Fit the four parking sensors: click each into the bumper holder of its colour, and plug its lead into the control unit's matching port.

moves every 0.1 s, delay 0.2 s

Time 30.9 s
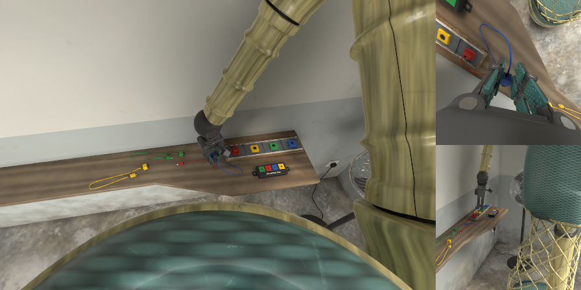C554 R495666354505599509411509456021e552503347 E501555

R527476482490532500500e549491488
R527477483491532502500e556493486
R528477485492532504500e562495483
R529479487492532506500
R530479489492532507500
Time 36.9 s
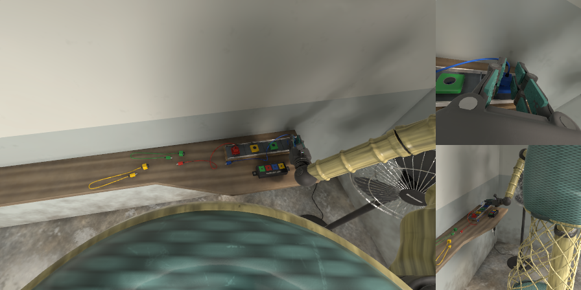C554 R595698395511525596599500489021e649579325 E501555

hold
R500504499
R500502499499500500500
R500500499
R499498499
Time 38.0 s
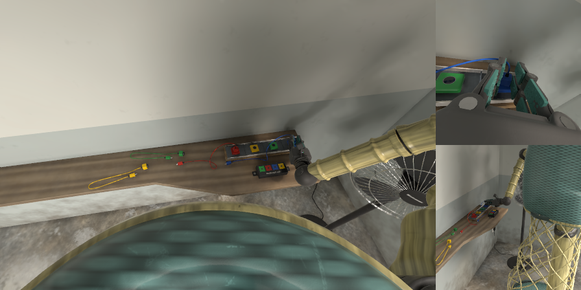C554 R595698395511526596599500489021e649578324 E501555

R500500500
hold
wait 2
R498497493
R497491487
R497480486
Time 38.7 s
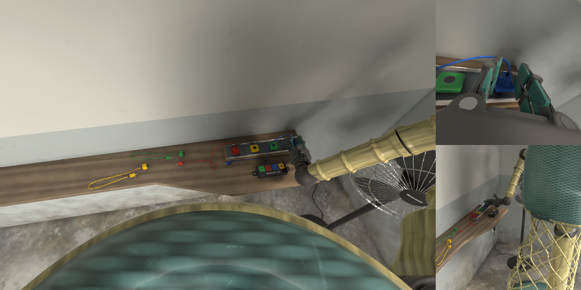C554 R595698395511527596599500489035e649579324 E501555

R495468488499500500500e511477489
R492456489495502500500
R489447488490504501500
R484446488486508502500e508448485
R481447488483512503500e497447494
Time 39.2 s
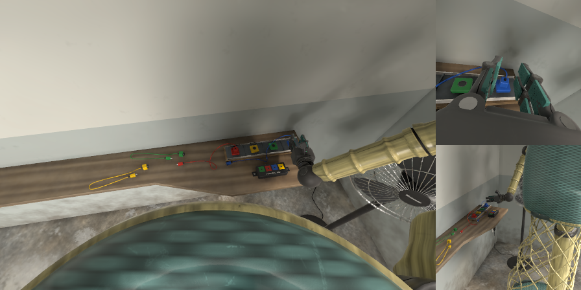C554 R593688389511528595599500488035e654570319 E501555

R476453491482515504500e489451503
R471458493482516506500e481456510
R464463493482517509500
R456467494482517512500
R447475495482517515500
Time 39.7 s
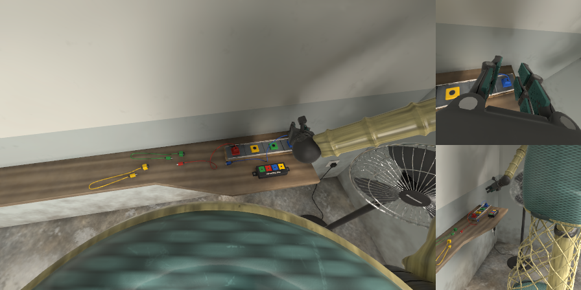C554 R582659383527557578594501467035e652544316 E501555

R439485496482517518500
R434498497482517521500
R434511497483518523500
R438523495483518523500
R445532494482518522500
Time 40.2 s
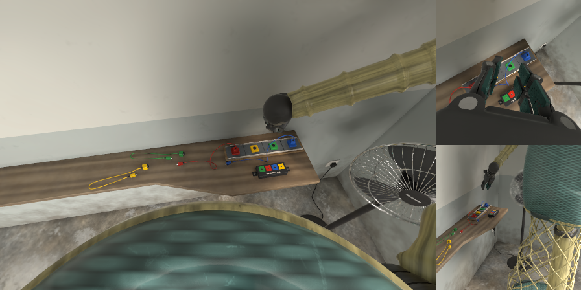C554 R554648381525585546578511438035e638534328 E501555

R450540493481518521500
R455547493481518519500
R463554493484516514500
R471560494487514507500
R480557495491510503500
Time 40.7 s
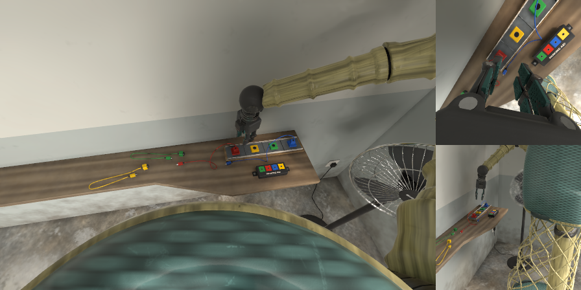C554 R526666377500599511547510412035e627550341 E501555

R489546497496505501500
R496530498499502501500
R499513499
hold
hold
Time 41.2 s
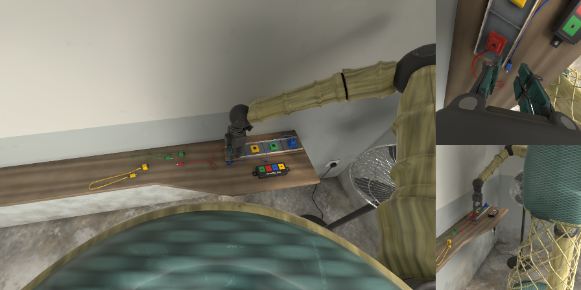C554 R517691375494600497533499406035e618568349 E501555

hold
R495505496499503498489
R490510492497506497500e485511508
R488513490497506496500
R488513490497506496500
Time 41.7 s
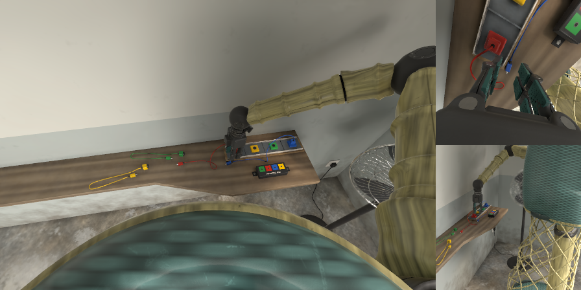C554 R517692375494600497532500405035e617569350 E501555

R489513490496506495500
R490512491496506496500
R493513494498504498500
R498514497
R500511500
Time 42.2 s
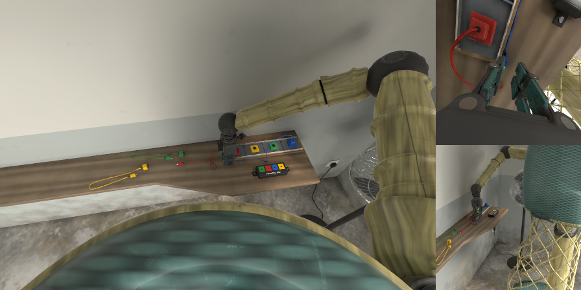C554 R510700370501600490520490402024e607575355 E501555

R500508500
hold
hold
hold
hold
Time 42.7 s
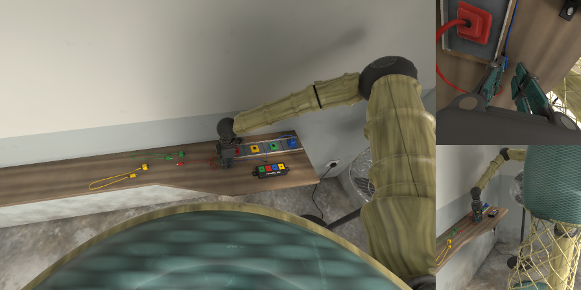C554 R510705369502599490518490402024e605578356 E501555

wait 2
R500501498
R500501494
R500501490
R500501488
R501501486
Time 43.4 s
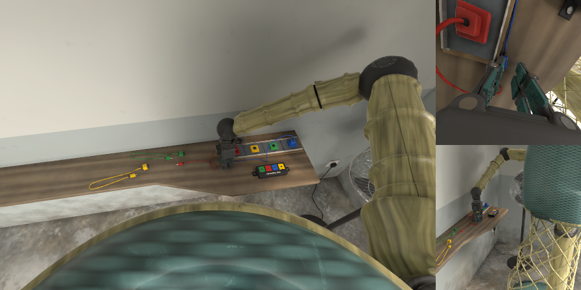C554 R510705368502600490518490402024e605578356 E501555

R501502485
R501502486
R500501490
R500497496
R500495498
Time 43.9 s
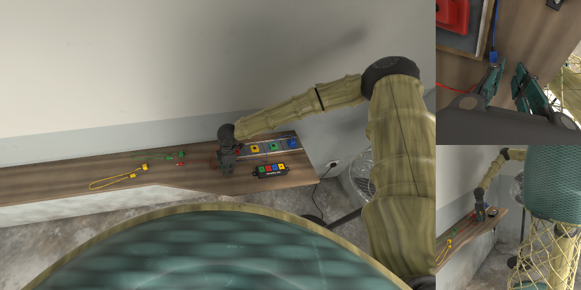C554 R510706361502600490518490402024e606578355 E501555

R500493499
R501492501500499500511
R506490507502495502500
R512488513504490505500
R516488516505488506500
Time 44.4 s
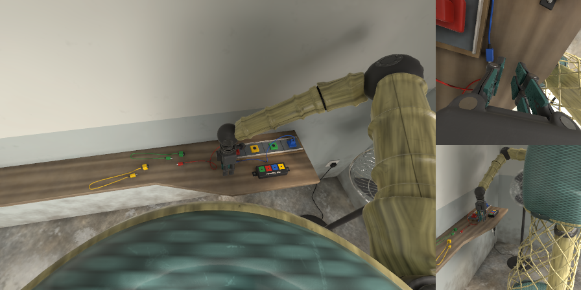C554 R510703360502599490519490402028e607576355 E501555

R516490515505489506500
R509493510504493504500
hold
R499500500
hold
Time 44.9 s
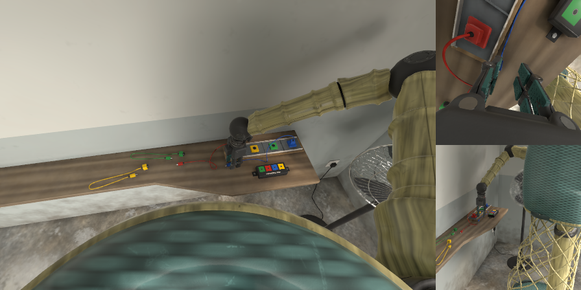C554 R517698367493600498536500407035e618571349 E501555

hold
hold
R501500500
hold
hold
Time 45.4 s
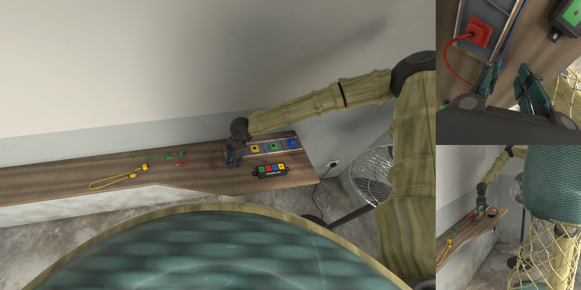C554 R517698367493600498536501407035e618571349 E501555

hold
R493504499500499499486
R485507499500498498500
R482508499501498497500
R482507500501498496500
